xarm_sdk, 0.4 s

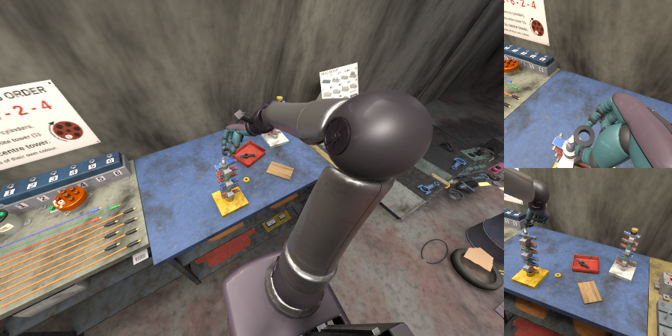R 517 50 1178, -12 48 -87, 97 25 1, 15, tips 15 26 124, 15 66 125, 7 45 63, -10 42 56, -22 42 51. Base. Head -19 48. Camera 16 127 1638, 63 -22 -75, -33 -94 0
arm.set_servo_cartesian([516.7, 49.9, 1178.0, 179.5, -29.9, 104.6])
arm.set_gripper_position(134)
arm.move_thumb(15.3, 25.6, 124.1)
arm.move_index(14.8, 66.5, 125.3)
arm.move_middle(6.7, 45.1, 62.7)
arm.move_ring(-10.4, 42.4, 55.8)
arm.move_little(-21.8, 41.5, 51.0)
base.move(0.0, 0.0, 0.0)
head.move(-19.5, 48.3)

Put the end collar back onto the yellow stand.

arm.set_servo_cartesian([505.8, 69.0, 1176.8, 180.1, -30.0, 104.6])
arm.set_gripper_position(2)
arm.move_thumb(17.1, 44.3, 119.0)
arm.move_index(18.4, 48.6, 120.2)
arm.move_middle(6.7, 45.1, 62.6)
arm.move_ring(-10.1, 42.3, 56.1)
arm.move_little(-21.1, 40.7, 51.8)
head.move(-19.4, 48.3)
